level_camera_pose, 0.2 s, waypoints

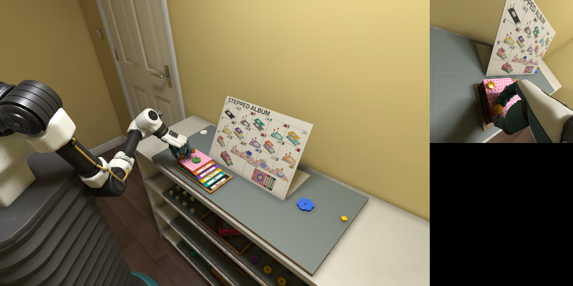R -204 672 924, -1 100 -1, 100 1 -5, 25, tips 14 26 124, 24 66 125, 7 66 125, -10 42 57, -22 41 52. Base. Camera 1558, -5 56 83, 100 8 0
R449668481499600499600501495025t500500500i500500500m500500500r500500500l500500500 B500500500

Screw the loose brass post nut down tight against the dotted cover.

R449668481499600500591500542027t501500500i500502500m499502500r500499505l501499504
